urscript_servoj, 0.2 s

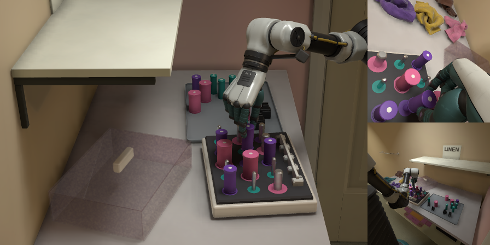R joints 10 17 102 30 -77 -19, 485 -276 138, -1 0 -100, 92 40 -1, 12, tips 15 28 124, 15 65 125, 7 45 63, -10 43 56, -22 42 51. Torso joints 435. Base. Camera 1256 706 826, -46 -75 -47, -85 53 -3
servoj([0.1824, 0.2973, 1.7799, 0.5238, -1.3521, -0.3275])
rq_move(222)
set_thumb([0.015, 0.028, 0.124])
set_index([0.015, 0.065, 0.125])
set_middle([0.007, 0.045, 0.063])
set_ring([-0.010, 0.043, 0.056])
set_little([-0.022, 0.042, 0.051])
set_torso([0.435])
set_base([0.000, 0.000, 0.0000])

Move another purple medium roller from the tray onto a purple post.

servoj([0.1738, 0.2838, 1.7358, 0.5158, -1.3059, -0.3539])
rq_move(255)
set_thumb([0.015, 0.041, 0.120])
set_index([0.017, 0.053, 0.121])
set_ring([-0.010, 0.042, 0.056])
set_little([-0.021, 0.041, 0.051])
